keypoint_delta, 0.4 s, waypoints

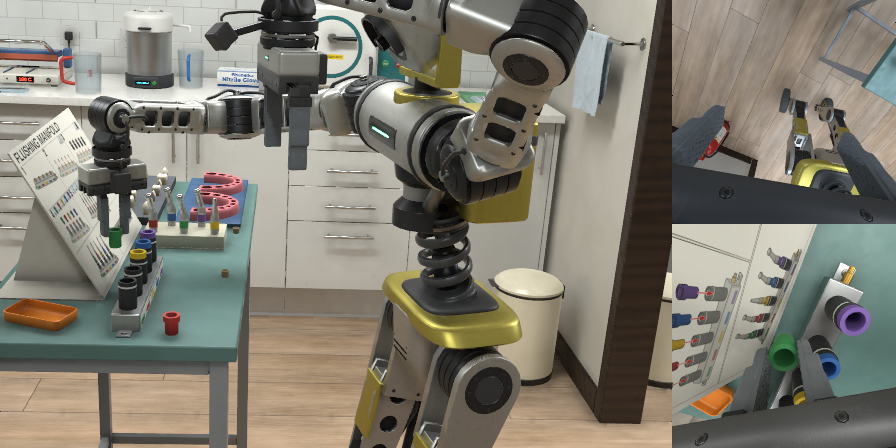R -380 514 1523, 0 100 0, 80 0 60, 26. L -51 236 1029, 0 100 0, -30 0 95, 110. Base. Camera 626, 1 30 95, 100 -5 0

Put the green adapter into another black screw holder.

R541473363523500512473500490 L500500500 B500500500
